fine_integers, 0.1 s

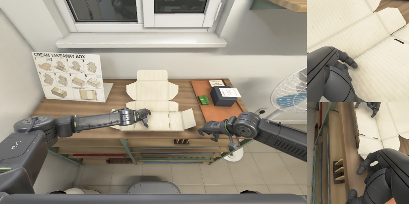R 351 -265 846, -11 -13 -99, 63 76 -17, 16, tips 14 20 93, 17 62 95, 5 37 62, -8 34 55, -18 33 50. L 485 28 783, -7 -37 -93, -98 18 0, 49, tips 14 3 104, 13 -81 105, 5 -36 62, -8 -34 56, -18 -33 50. Base. Head 0 52. Camera 125 -1 1406, 62 0 -78, 0 -100 0
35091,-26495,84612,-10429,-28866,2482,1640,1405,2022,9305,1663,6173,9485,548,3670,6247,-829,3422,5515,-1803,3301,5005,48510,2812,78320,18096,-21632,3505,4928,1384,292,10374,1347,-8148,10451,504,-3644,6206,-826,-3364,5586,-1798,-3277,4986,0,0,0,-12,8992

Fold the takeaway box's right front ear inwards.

35179,-26503,84603,-10422,-28855,2482,0,1797,5272,8433,1847,7530,9728,555,3686,6292,-831,3423,5519,-1787,3306,5003,48417,2766,77460,18147,-21671,3511,4689,1085,92,10374,1162,-8023,10457,502,-3643,6196,-833,-3444,5535,-1778,-3278,4987,0,-8,-4,-18,8986
